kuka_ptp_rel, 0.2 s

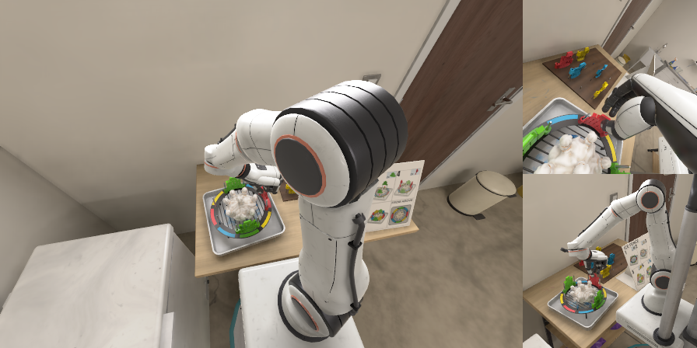R joints -27 10 128 -65 77 112, 466 42 979, 0 -7 -100, 18 -98 7, 16, tips 21 48 177, 34 85 178, 9 85 178, -15 59 82, -31 58 74. Torso joints 573. Base. Camera 16 143 1634, 62 -12 -77, -18 -98 0

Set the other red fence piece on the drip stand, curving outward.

PTP_REL {A1 0.05, A2 -2.20, A3 -0.65, A4 -0.11, A5 2.58, A6 -3.07}
GRIP(21.5)
SET_ring({ring_x 0.0, ring_y -0.6, ring_z 3.3})
SET_little({little_x 0.6, little_y -1.2, little_z 4.5})
